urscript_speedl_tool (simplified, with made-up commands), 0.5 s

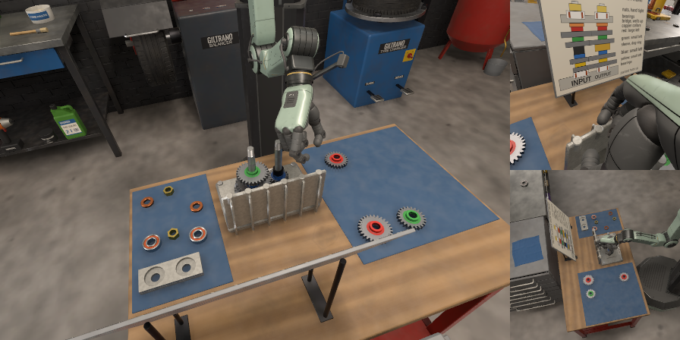R 114 479 530, 34 92 -22, -57 1 -82, 24, tips 22 26 129, 22 87 130, 8 52 89, -13 48 80. Base. Camera 666, -4 70 71, 100 6 0

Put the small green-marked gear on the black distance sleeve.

speedl(in_tool([0.148, -0.082, 0.161, -0.12, 0.01, 0.27]), a=5)
rq_move(201)
set_thumb([0.000, 0.000, 0.000])
set_index([0.000, 0.000, 0.000])
set_middle([0.000, 0.000, 0.000])
set_ring([0.000, 0.000, 0.000])
set_base([0.000, 0.000, 0.000])
